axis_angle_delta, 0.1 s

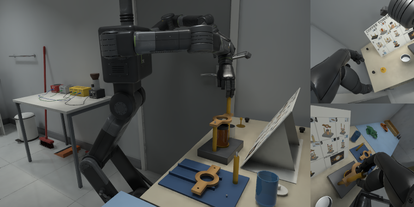R 466 -9 260, 0 0 -100, 2 -100 0, 14, tips 15 31 124, 24 59 125, 6 59 125, -10 41 56, -22 41 51. L 450 289 417, 0 0 -100, -95 30 0, 70, tips 15 -4 124, 24 -89 126, 6 -90 126, -10 -40 66, -22 -39 59. Base. Camera 370 -1037 503, -23 94 -27, 97 23 -5

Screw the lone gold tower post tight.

right position: 0.0 0.0 0.0; rotation: 0.00 0.00 1.00 17.9; gripper: 1.8; thumb: 0.0 -0.2 0.0; index: 0.0 0.4 0.0; middle: 0.0 0.4 0.0; ring: 0.0 0.1 0.0; little: 0.1 -0.1 0.0
left position: 0.0 0.0 0.0; gripper: 7.1; thumb: 0.0 0.0 0.0; index: 0.0 0.0 0.0; middle: 0.0 0.0 0.0; ring: 0.0 0.0 -0.1; little: 0.0 0.0 0.0
base: 0.0 0.0 0.0
